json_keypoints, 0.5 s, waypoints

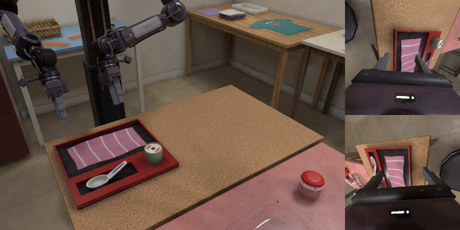R 368 -307 111, 52 -1 -85, -85 2 -52, 110. L 370 -99 111, 52 -1 -85, 85 -1 52, 72. Base. Camera 1284 -411 642, -72 44 -54, 52 85 -1
{"right": {"points": [305.0, -306.2, 213.3, 423.2, -308.1, 145.0, 312.4, -306.0, 77.0]}, "left": {"points": [307.0, -98.0, 212.9, 408.8, -99.6, 134.5, 330.4, -98.2, 86.6]}, "base": [0.0, 0.0, 0.000]}

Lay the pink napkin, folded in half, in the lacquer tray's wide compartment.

{"right": {"points": [305.3, -306.4, 213.3, 423.4, -308.2, 144.9, 312.6, -306.2, 77.1]}, "left": {"points": [306.8, -97.7, 213.3, 424.8, -99.5, 144.7, 313.9, -97.5, 77.0]}, "base": [0.0, 0.1, 0.000]}
